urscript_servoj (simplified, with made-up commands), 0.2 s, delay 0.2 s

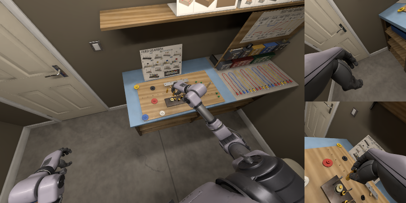R joints -1 33 111 30 -60 5, 508 -397 204, 17 0 -99, 98 13 17, 7, tips 19 40 125, 22 63 127, 5 60 126, -15 92 121, -35 79 110. L joints -9 36 122 26 -72 19, 441 390 207, 0 0 -100, -100 0 0, 44, tips 15 -18 124, 23 -76 126, 5 -76 125, -13 -76 122, -34 -77 109. Torso joints 797. Base. Head -29 62. Camera 216 -31 871, 41 -23 -88, -49 -87 0
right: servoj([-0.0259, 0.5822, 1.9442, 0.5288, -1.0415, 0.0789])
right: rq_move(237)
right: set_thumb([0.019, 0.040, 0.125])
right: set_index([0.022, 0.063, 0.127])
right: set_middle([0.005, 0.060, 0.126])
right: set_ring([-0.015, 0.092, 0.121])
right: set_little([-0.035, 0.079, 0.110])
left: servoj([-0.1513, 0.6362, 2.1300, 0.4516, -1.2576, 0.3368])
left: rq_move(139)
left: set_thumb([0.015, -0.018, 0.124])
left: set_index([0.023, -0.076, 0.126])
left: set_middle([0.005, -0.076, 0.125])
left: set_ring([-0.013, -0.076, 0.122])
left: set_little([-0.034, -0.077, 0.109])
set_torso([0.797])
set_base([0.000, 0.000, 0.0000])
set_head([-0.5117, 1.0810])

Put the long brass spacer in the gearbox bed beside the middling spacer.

right: servoj([-0.2286, 0.8640, 1.8602, 0.5388, -0.7130, 0.3875])
right: rq_move(255)
right: set_thumb([0.019, 0.048, 0.122])
right: set_index([0.022, 0.058, 0.126])
right: set_middle([0.005, 0.056, 0.124])
right: set_ring([-0.015, 0.092, 0.122])
left: servoj([-0.1503, 0.6331, 2.1302, 0.4477, -1.2600, 0.3349])
left: rq_move(138)
left: set_thumb([0.014, -0.017, 0.124])
left: set_index([0.024, -0.076, 0.126])
left: set_ring([-0.014, -0.076, 0.122])
left: set_little([-0.035, -0.077, 0.109])
set_base([0.000, 0.000, 0.0001])
set_head([-0.5104, 1.0789])
